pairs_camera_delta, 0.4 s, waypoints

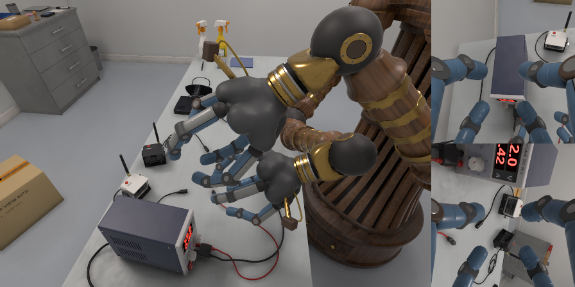R 25 118 587, -83 35 44, -35 -93 8, 68, tips 0 -44 179, 43 0 179, 0 44 179, -44 0 179. L -39 21 436, -72 53 44, -35 -83 44, 60, tips 0 40 179, 39 0 179, 0 -40 179, -40 0 179. Camera 654, -4 -74 -67

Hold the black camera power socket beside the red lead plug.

R: position x=-17 y=-63 z=+43 rotation rx=+7.0 ry=-3.4 rz=-18.9 grip=+1 thumb thumb_x=+0 thumb_y=+0 thumb_z=+0 index index_x=+0 index_y=+0 index_z=+0 middle middle_x=-1 middle_y=+0 middle_z=+0 ring ring_x=+0 ring_y=+0 ring_z=+0 | L: position x=+17 y=-19 z=+9 rotation rx=-10.8 ry=+12.9 rz=+6.4 grip=-1 thumb thumb_x=+0 thumb_y=+0 thumb_z=-1 index index_x=+0 index_y=+0 index_z=+0 middle middle_x=-1 middle_y=+0 middle_z=+0 ring ring_x=+0 ring_y=+0 ring_z=+0
